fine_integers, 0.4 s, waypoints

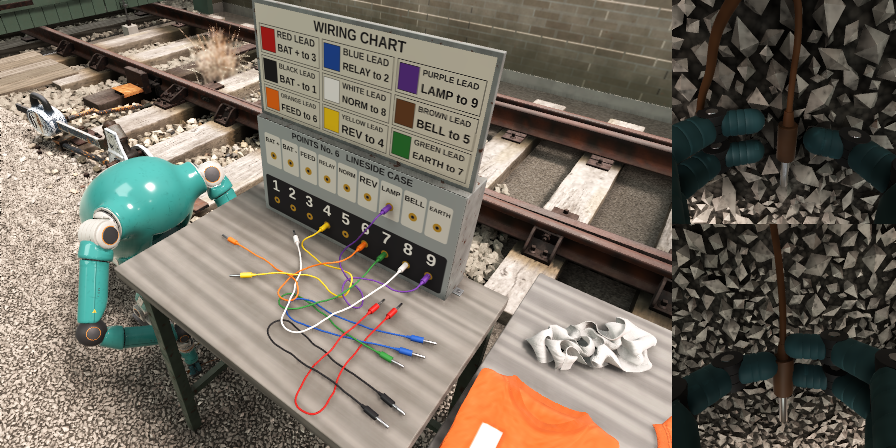R 429 -193 98, 0 -1 -100, 97 -23 1, 5, tips 0 -12 127, 12 8 130, -12 11 131. L 392 19 8, 1 1 -100, -80 -60 -1, 25, tips 0 21 129, 12 -20 130, -12 -20 131. Base. Camera 1529 -747 1705, -47 64 -62, 80 60 1
42925,-19297,9760,24605,19390,-21,456,0,-1225,12739,1152,819,13033,-1151,1063,13096,39203,1947,797,-27950,14029,0,2461,0,2133,12930,1151,-2034,13032,-1152,-2042,13051,0,0,0

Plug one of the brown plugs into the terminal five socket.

42923,-19306,9765,24606,19390,-19,0,0,919,11068,1151,-1114,11612,-1151,-1146,11618,39217,1936,-235,-27972,13992,-19,1296,0,1583,12930,1152,-1412,13032,-1151,-1398,13050,-4,-12,1
